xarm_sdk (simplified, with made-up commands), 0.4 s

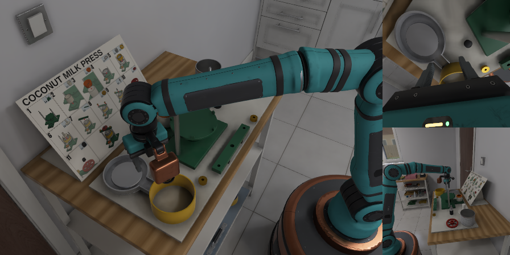R 616 508 98, 0 0 -100, -32 -95 0, 60. Camera 183 838 792, 44 -53 -72, -77 -64 0
arm.set_servo_cartesian([615.7, 507.5, 98.2, -180.0, 0.1, -18.9])
arm.set_gripper_position(463)

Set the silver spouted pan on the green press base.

arm.set_servo_cartesian([598.7, 532.9, 64.6, -180.2, 0.0, 7.6])
